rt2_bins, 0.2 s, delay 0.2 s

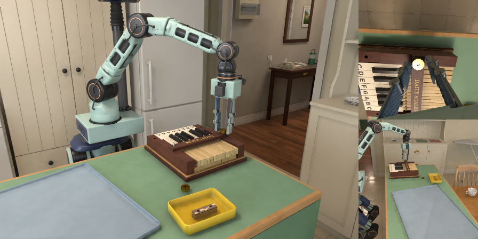R 524 295 106, -1 0 -100, 95 30 -1, 38. Base. Camera 1254 -379 472, -79 52 -32, 55 84 0

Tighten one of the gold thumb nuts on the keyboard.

0 128 128 128 129 129 217 186 128 128 128
